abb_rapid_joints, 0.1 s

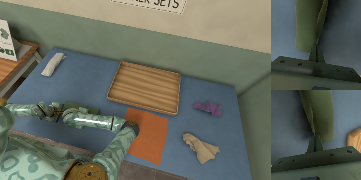R joints 62 17 -88 120 79 -128 51, 371 -21 33, 35 0 -94, 94 0 35, 2. L joints 43 40 -69 134 69 -123 30, 366 141 28, 35 -1 -94, -94 0 -35, 2. Torso joints 287. Base. Camera 136 -342 874, 53 8 -85, 24 -97 5
T_ROB_R: MoveAbsJ [61.5,17.4,-87.9,120.5,78.8,-128.0,51.2], vmax, fine, tool0;
T_ROB_R: g_MoveTo 2.3;
T_ROB_L: MoveAbsJ [42.8,39.9,-69.2,134.5,68.8,-123.0,29.8], vmax, fine, tool0;
T_ROB_L: g_MoveTo 2.1;
Set_torso [287.2];
Set_base [0.0,0.0,0.0];

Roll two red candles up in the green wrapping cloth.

T_ROB_R: MoveAbsJ [60.8,17.5,-88.5,120.5,77.6,-127.6,51.3], vmax, fine, tool0;
T_ROB_R: g_MoveTo 4.3;
T_ROB_L: MoveAbsJ [41.6,40.0,-69.8,134.6,66.4,-122.1,30.1], vmax, fine, tool0;
T_ROB_L: g_MoveTo 0.0;
Set_base [0.0,0.1,0.0];
